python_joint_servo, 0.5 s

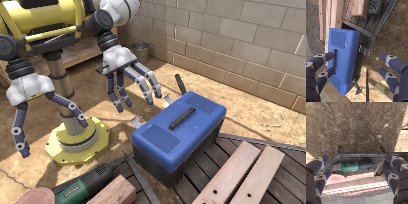R joints 110 44 -109 107 -102 68 163, 815 -290 167, 47 2 -88, 10 99 8, 193, tips 29 -109 235, 29 109 234, -29 109 235, -29 -109 235. L joints 112 11 -110 82 -102 70 -90, 919 32 222, 58 6 -81, -78 -23 -58, 160, tips 29 93 234, 29 -92 234, -29 -92 234, -29 92 234. Torso joints 559. Camera 1462 -378 749, -58 53 -62, 67 74 1
right.servo_j([1.928, 0.767, -1.894, 1.869, -1.787, 1.185, 2.851])
right.gripper.move(0.193)
right.move_thumb(0.029, -0.109, 0.235)
right.move_index(0.029, 0.109, 0.234)
right.move_middle(-0.029, 0.109, 0.235)
right.move_ring(-0.029, -0.109, 0.235)
left.servo_j([1.951, 0.192, -1.916, 1.432, -1.786, 1.216, -1.579])
left.gripper.move(0.160)
left.move_thumb(0.029, 0.093, 0.234)
left.move_index(0.029, -0.092, 0.234)
left.move_middle(-0.029, -0.092, 0.234)
left.move_ring(-0.029, 0.092, 0.234)
torso.move(0.559)

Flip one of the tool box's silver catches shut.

right.servo_j([1.928, 0.766, -1.894, 1.868, -1.786, 1.186, 2.850])
right.gripper.move(0.192)
right.move_thumb(0.029, -0.108, 0.235)
right.move_index(0.029, 0.109, 0.235)
right.move_middle(-0.029, 0.108, 0.235)
right.move_ring(-0.029, -0.108, 0.235)
left.servo_j([1.876, 0.237, -1.931, 1.402, -1.873, 1.066, -1.625])
left.move_index(0.029, -0.093, 0.234)
left.move_middle(-0.029, -0.093, 0.234)
left.move_ring(-0.029, 0.093, 0.234)
